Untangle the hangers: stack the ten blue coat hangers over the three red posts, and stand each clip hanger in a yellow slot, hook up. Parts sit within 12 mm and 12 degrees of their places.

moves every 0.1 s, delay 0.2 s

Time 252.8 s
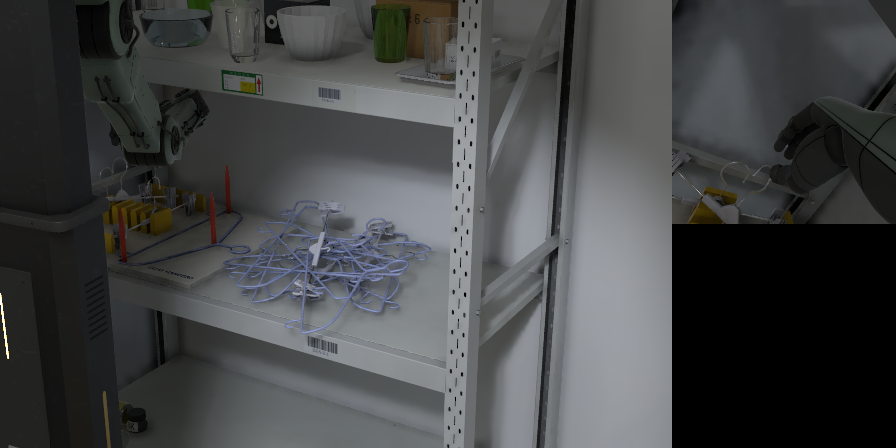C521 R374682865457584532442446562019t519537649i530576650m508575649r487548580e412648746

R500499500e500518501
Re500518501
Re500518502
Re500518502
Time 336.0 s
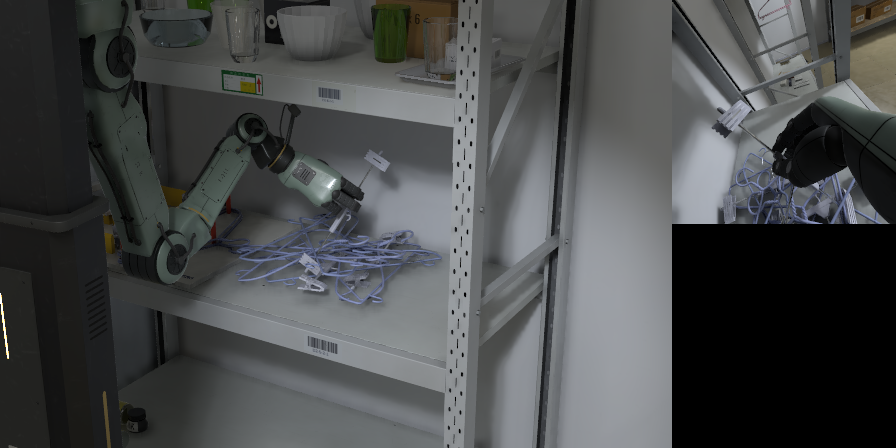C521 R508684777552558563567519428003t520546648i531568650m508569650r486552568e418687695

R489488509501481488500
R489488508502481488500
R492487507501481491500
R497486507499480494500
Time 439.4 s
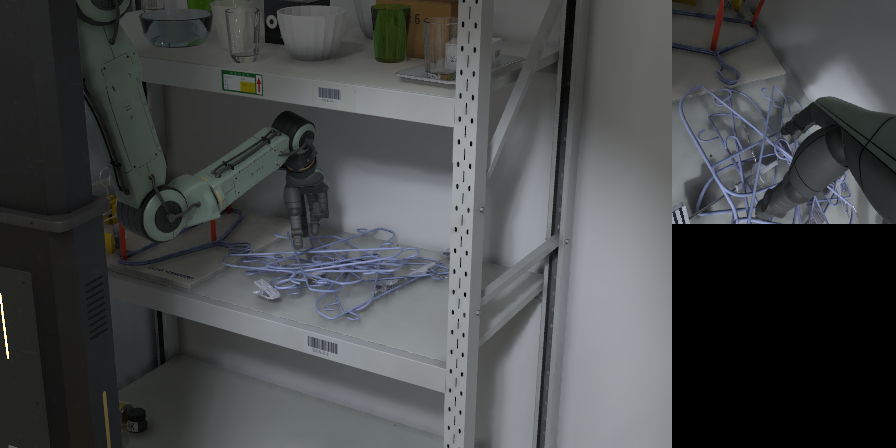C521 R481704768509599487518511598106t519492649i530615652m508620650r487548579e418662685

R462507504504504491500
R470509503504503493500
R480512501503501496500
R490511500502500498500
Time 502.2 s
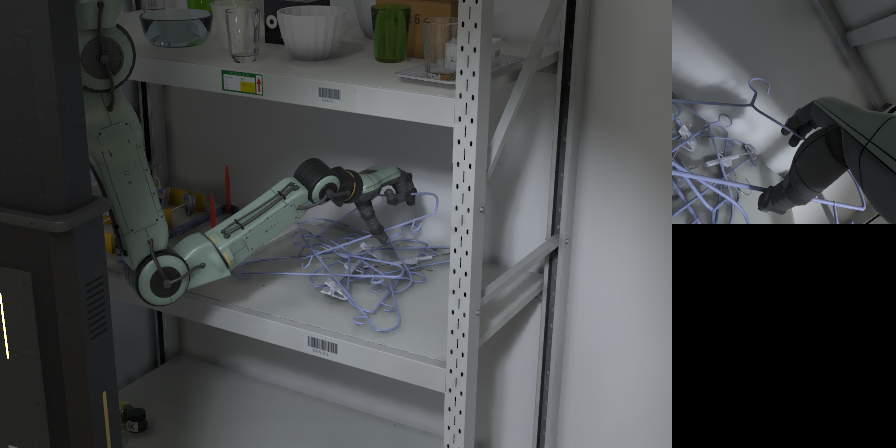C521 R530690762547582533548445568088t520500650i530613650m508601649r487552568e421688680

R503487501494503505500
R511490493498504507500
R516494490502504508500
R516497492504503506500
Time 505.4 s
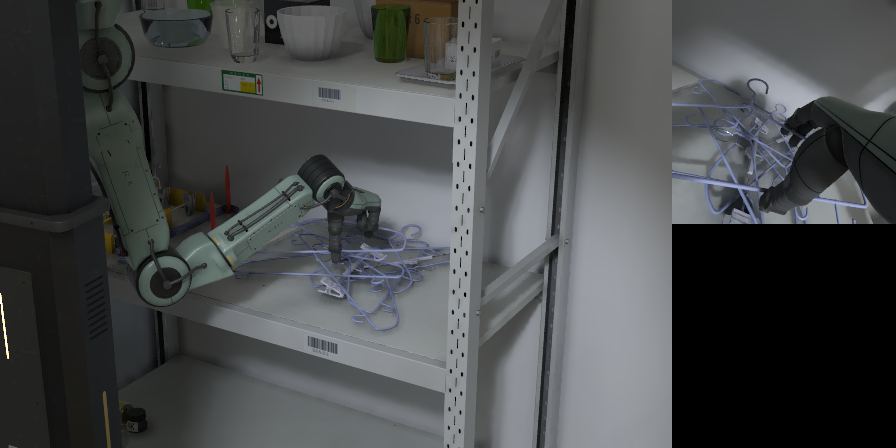C521 R505705756499597525554480582088t518501649i531613650m508602649r487552568e420688679

R490521500
R497516500
R500511500t503518501i498485502
R500506500
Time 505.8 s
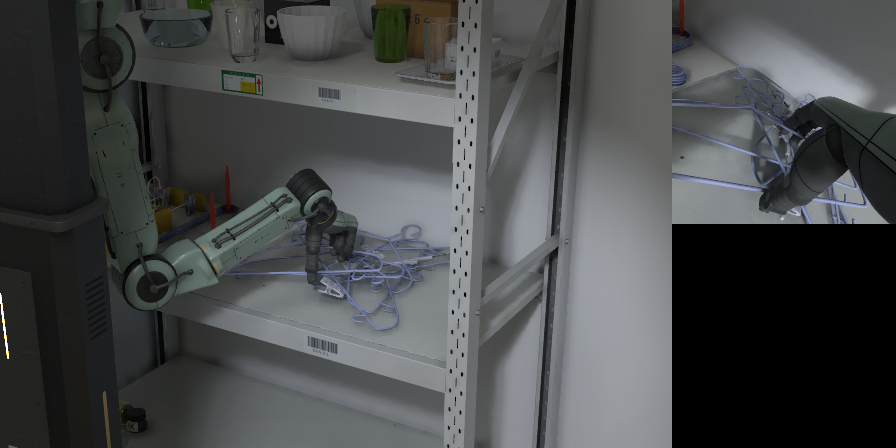C521 R496716756493598519549487586087t518501649i531613650m508602649r487552568e417689678

R500502500
hold
hold
Rt502513501i499487501
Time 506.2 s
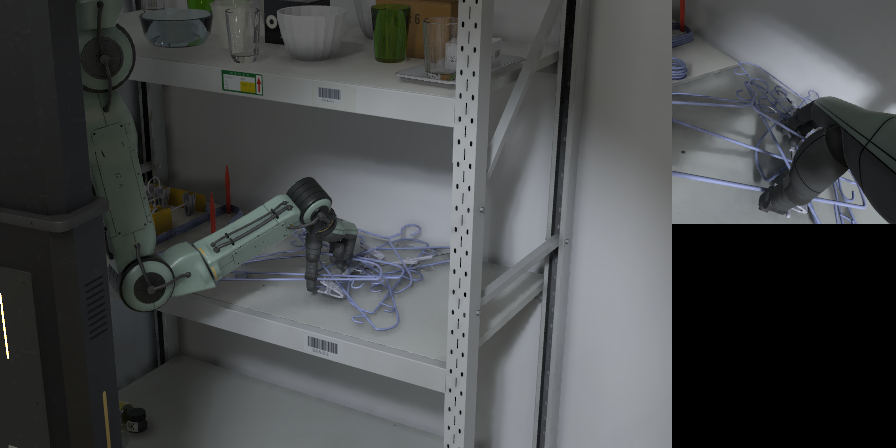C521 R496718756493598519549487586088t519501649i531614650m508602649r487552568e417689678

Rt501504501i500496501
Rt499500500i500501500m500501500
Rt499500500
Ri500501500m500502500
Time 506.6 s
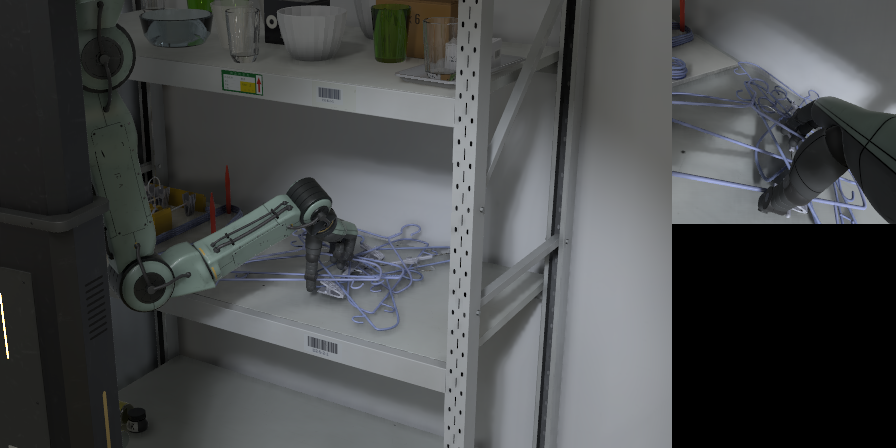C521 R496718756493598519549487586091t519499649i531616650m508602649r487552568e417689678

Rt501500500
Rt501498500i500502500m500503500
Rt501493499i499502501m500509500r500499503
Rt501489498i499505500m500515500r500497507
Ri500503500m500517500r500497508
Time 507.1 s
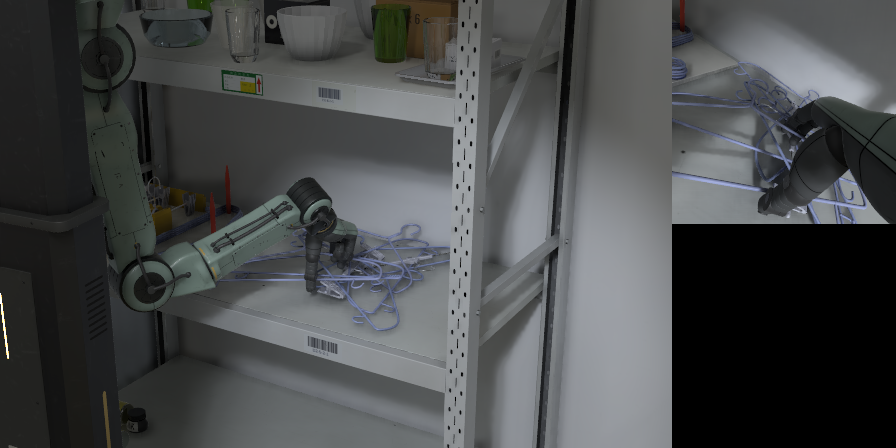C521 R496718756493598519549487586096t519497649i531619650m508605649r487551568e417689678

Rt500496499i501504499r500499507
Rr500500505
hold
Rr500500502
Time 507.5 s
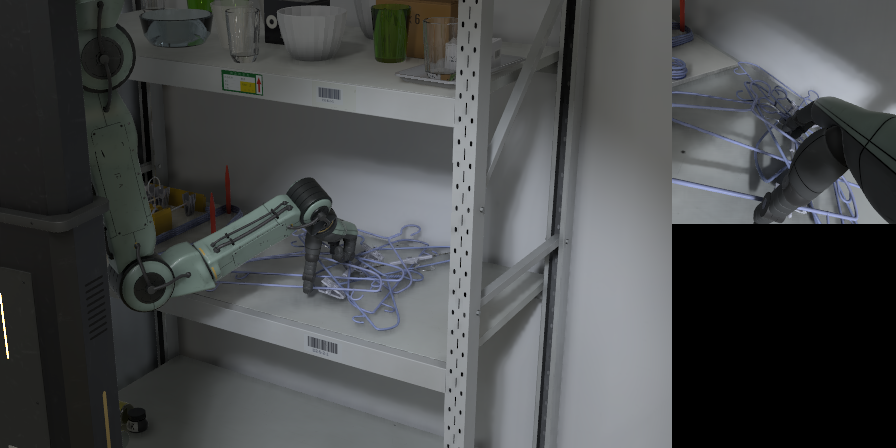C521 R496718756493598519549487586115t520487647i531624650m508623649r487548577e417689678

hold
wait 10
R500497499
R500493498
R501484497
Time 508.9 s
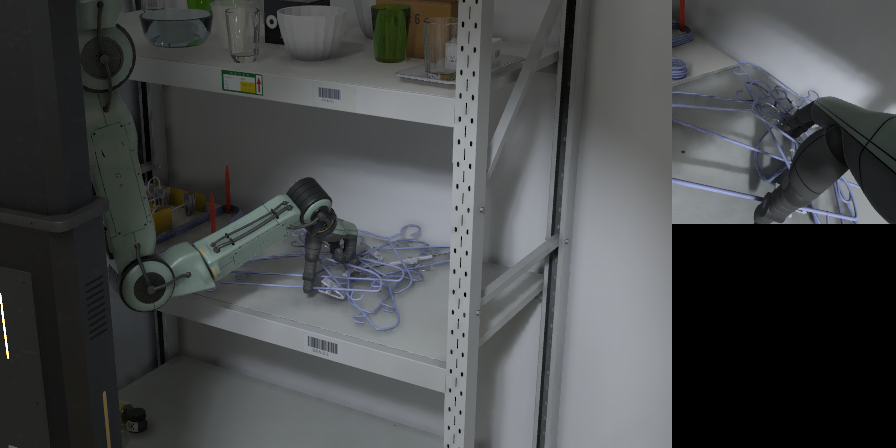C521 R496718756493598519549487586115t519488647i531625649m508624649r487549580e417689678

R501476496500499500500
R495477498500497499500
R488484501500494499500
R478494505499491498500
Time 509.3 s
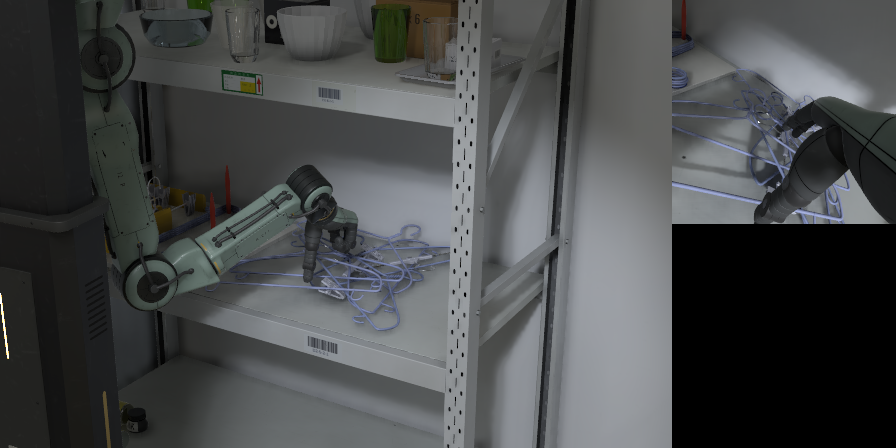C521 R496709754494598519547486587115t519488647i531625649m508624649r487549580e418689678

R471502510499488497500
R467507512500487497500
R467508511500486497500
R467507511500486497500
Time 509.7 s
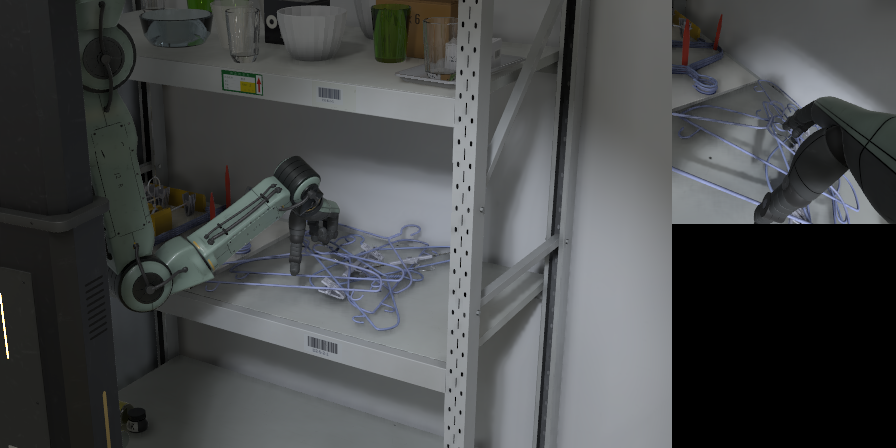C521 R484709758495598517531485594115t519488647i531625649m508624649r487549580e414689677

R467507511500487498500
R469507510500487498500
R472506509500488498500
R481504506500492499500
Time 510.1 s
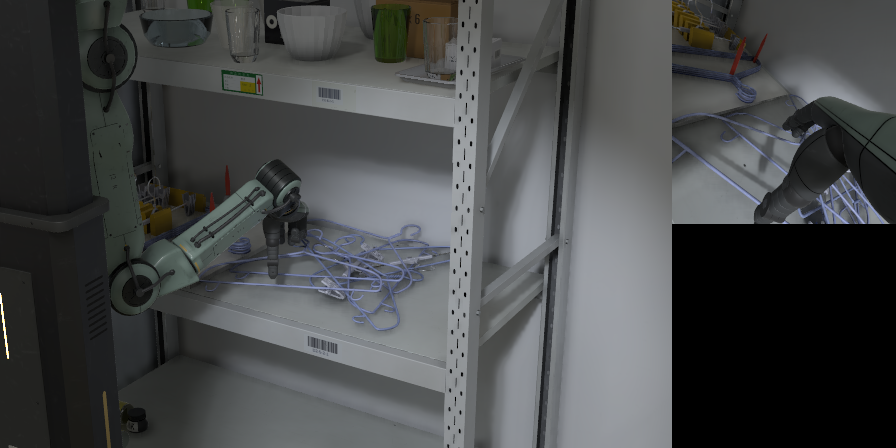C521 R469712763496599515510485598115t519488647i531625649m508624649r487549580e409690675

R491502503500496500500
hold
R500500501
hold
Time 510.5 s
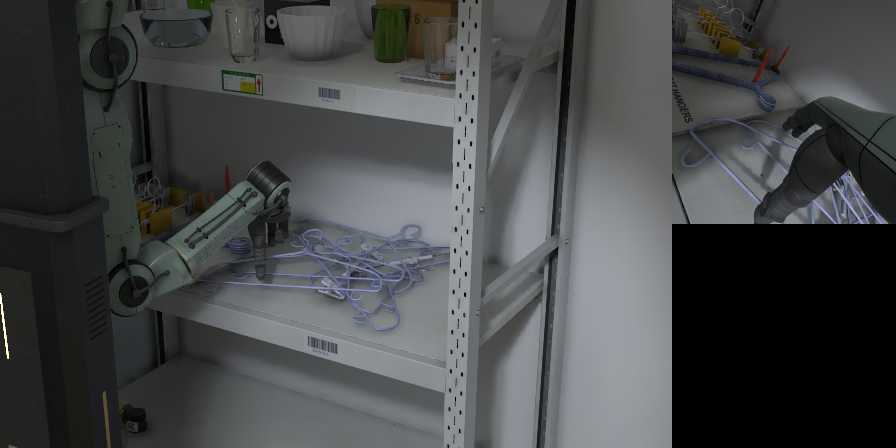C521 R464714764496599515502485599115t519488647i531625649m508624649r487549580e408690674

hold
hold
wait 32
R500504499503500500500
R500508498506501501500
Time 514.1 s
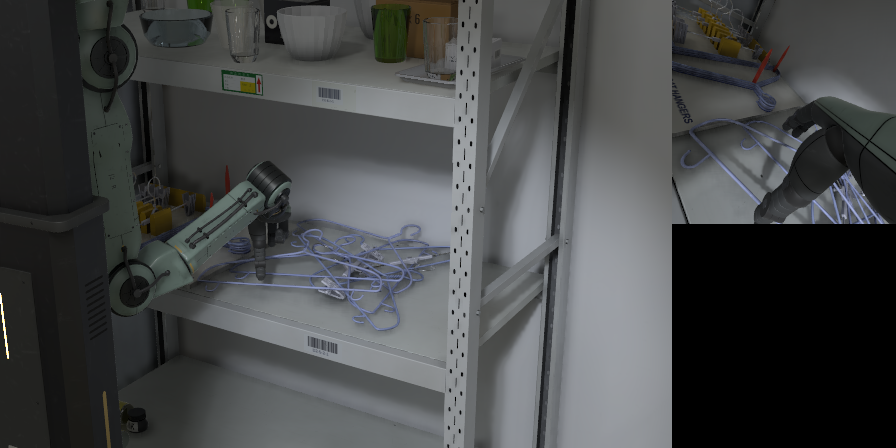C521 R464713765496599515502485599115t519488647i531625649m508624649r487549580e408690674

R500514497507501502500
R500518499507501503500
R500515501
R500509501
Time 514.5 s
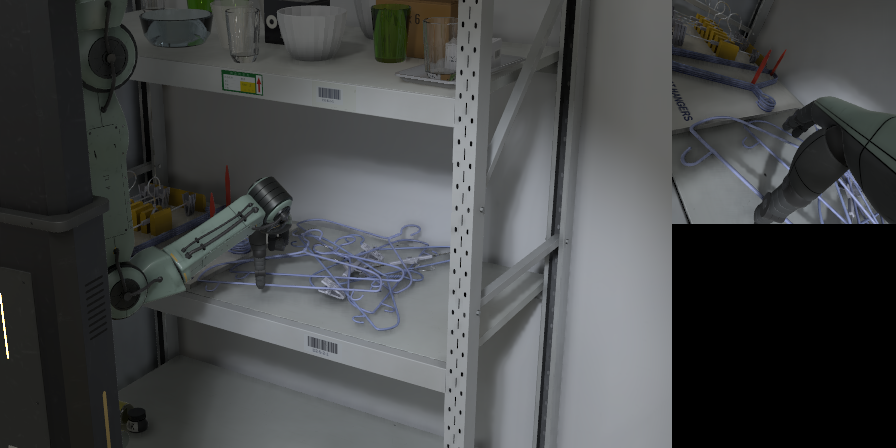C521 R464719764493597525504476597115t519488647i531625649m508624649r487549580e404690671

R500504501
hold
hold
hold
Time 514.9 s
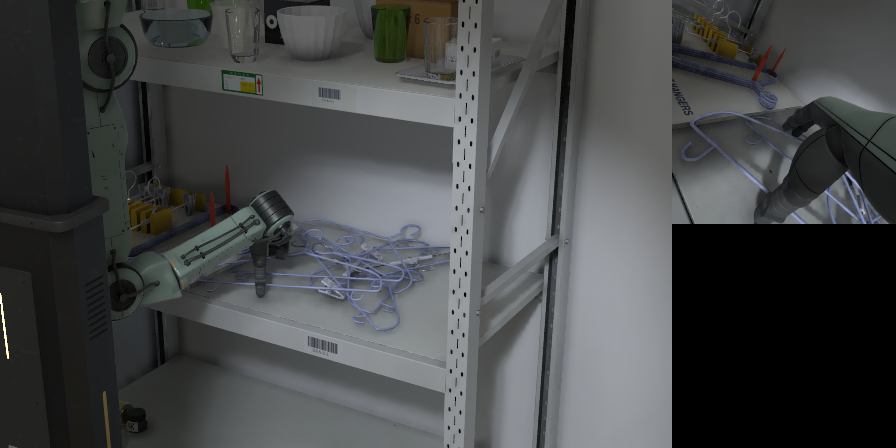C521 R464721765493596525505475597115t519488647i531625649m508624649r487549580e404690671

hold
Rt500506502i500497501m501498501
Rt500510502i500493501m501494501
hold
Rt500504500i500496500m500496500
Ri500496500m500496500
